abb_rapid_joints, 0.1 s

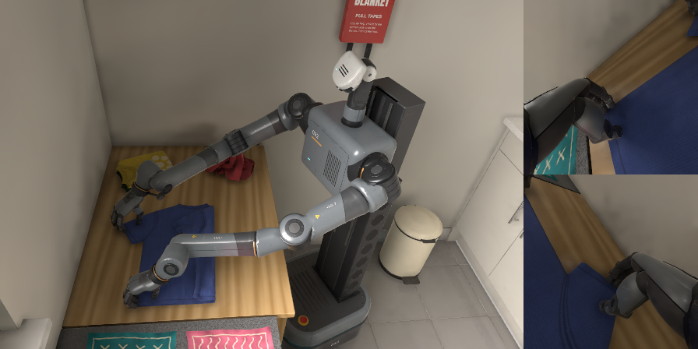R joints 43 31 -31 62 37 -54 15, 744 -257 18, 0 1 -100, 99 13 0, 37, tips 17 20 124, 26 73 125, 6 73 124, -15 74 121. L joints 66 12 -57 34 54 -43 15, 777 54 17, -1 0 -100, -94 35 1, 36, tips 17 -20 124, 26 -73 125, 6 -73 124, -15 -74 121. Torso joints 579. Base. Camera 861 822 1156, -39 -65 -65, -88 46 8
T_ROB_R: MoveAbsJ [42.8,30.9,-30.6,62.3,37.4,-54.2,15.5], vmax, fine, tool0;
T_ROB_R: g_MoveTo 36.6;
T_ROB_R: Set_thumb [16.9,20.0,123.6];
T_ROB_R: Set_index [25.9,73.0,124.7];
T_ROB_R: Set_middle [5.6,73.3,124.4];
T_ROB_R: Set_ring [-15.0,73.5,121.0];
T_ROB_L: MoveAbsJ [65.9,12.5,-56.9,34.4,54.5,-42.8,14.7], vmax, fine, tool0;
T_ROB_L: g_MoveTo 36.2;
T_ROB_L: Set_thumb [17.0,-20.3,123.7];
T_ROB_L: Set_index [25.9,-72.6,124.5];
T_ROB_L: Set_middle [5.6,-73.2,124.3];
T_ROB_L: Set_ring [-15.0,-73.6,120.6];
Set_torso [578.5];
Set_base [0.0,0.0,0.0];

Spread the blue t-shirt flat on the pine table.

T_ROB_R: MoveAbsJ [42.2,31.0,-30.6,62.9,37.3,-54.5,15.7], vmax, fine, tool0;
T_ROB_R: g_MoveTo 27.6;
T_ROB_R: Set_thumb [16.9,25.2,123.5];
T_ROB_R: Set_index [25.4,68.0,124.7];
T_ROB_R: Set_middle [5.6,68.3,124.4];
T_ROB_R: Set_ring [-15.0,68.5,121.0];
T_ROB_L: MoveAbsJ [65.0,13.4,-56.8,36.4,53.6,-43.3,15.7], vmax, fine, tool0;
T_ROB_L: g_MoveTo 27.7;
T_ROB_L: Set_thumb [17.0,-25.2,123.7];
T_ROB_L: Set_index [25.9,-68.6,124.5];
T_ROB_L: Set_middle [5.6,-69.3,124.3];
T_ROB_L: Set_ring [-15.0,-69.5,120.7];
